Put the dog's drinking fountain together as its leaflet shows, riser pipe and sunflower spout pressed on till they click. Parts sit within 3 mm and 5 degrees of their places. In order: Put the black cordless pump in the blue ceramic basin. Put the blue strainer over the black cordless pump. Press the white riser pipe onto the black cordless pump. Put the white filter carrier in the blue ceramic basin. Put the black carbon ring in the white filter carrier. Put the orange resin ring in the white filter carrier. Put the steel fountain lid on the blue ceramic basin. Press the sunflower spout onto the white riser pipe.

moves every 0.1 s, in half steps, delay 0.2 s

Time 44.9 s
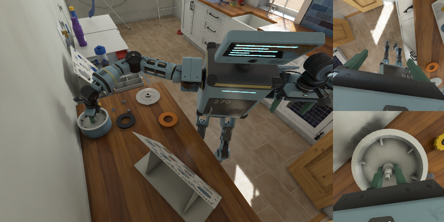C547 R388701420479598500499500600031e453635474 L625633372500600500400500509110e698602380

R500452500
R500430500e503498506
R502418502500498500500e503498506
R518426510501488496500
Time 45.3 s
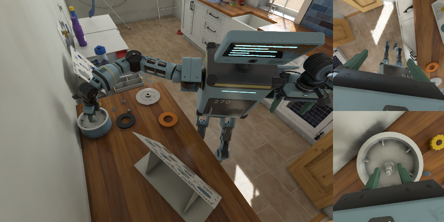C547 R388694420479598500499500600048e453633475 L625633372500600500400500509110e698602380

R540446523503478492510
R563478533503474490500
R581512543503474490500
R586532548503474490500e536492572
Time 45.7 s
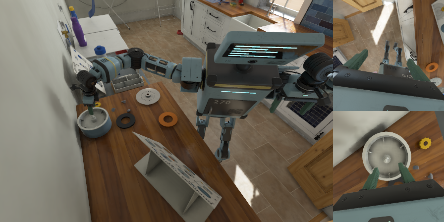C547 R394680423483598499487499599058e455631479 L625633372500600500400500509110e697602380

R583544547502474488500
R579556541504474487500
R570568537504474487500
R559572528503476490500
